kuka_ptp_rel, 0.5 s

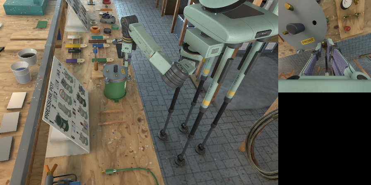R joints -41 108 63 115 61 105 -48, 578 -138 186, 0 1 -100, -56 -83 -1, 15. Torso joints 596. Base. Camera 1034 755 879, -40 -62 -67, -88 46 10

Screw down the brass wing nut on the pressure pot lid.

PTP_REL {A1 0.38, A2 -0.60, A3 -0.35, A4 -0.07, A5 0.45, A6 0.44, A7 62.49}
GRIP(10.8)
